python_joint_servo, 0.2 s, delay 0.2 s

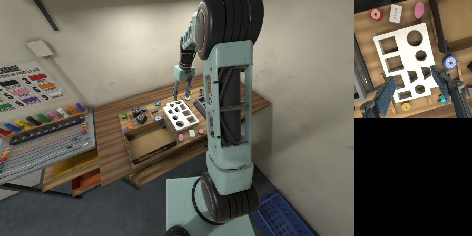R joints -8 32 -5 87 8 64 -24, 558 62 239, -4 8 -100, -40 91 9, 72. Torso joints 393. Base. Camera -4 130 724, 62 -4 -78, -7 -100 0
arm.servo_j([-0.139, 0.554, -0.092, 1.519, 0.144, 1.114, -0.418])
arm.gripper.move(0.072)
torso.move(0.393)
base.move(0.000, 0.000, 0.000)

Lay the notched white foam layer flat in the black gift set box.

arm.servo_j([-0.122, 0.682, -0.069, 1.620, 0.164, 0.876, -0.447])
